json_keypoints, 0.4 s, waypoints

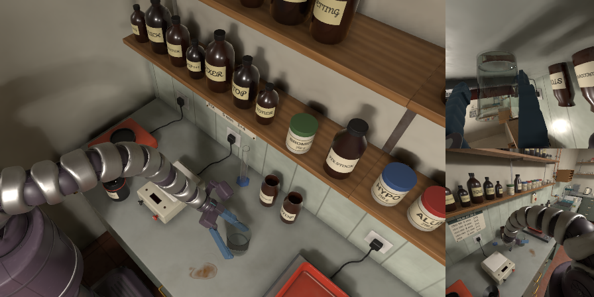R 642 -395 937, 32 -76 -57, 92 39 -1, 116. Camera 198 -698 2160, 44 42 -79, 69 -72 0
{"arm": {"points": [603.9, -304.2, 1005.3, 579.4, -421.6, 937.1, 704.5, -368.4, 936.2]}}

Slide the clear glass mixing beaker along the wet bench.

{"arm": {"points": [575.4, -237.7, 1110.0, 555.1, -349.4, 1031.6, 676.3, -287.8, 1030.4]}}
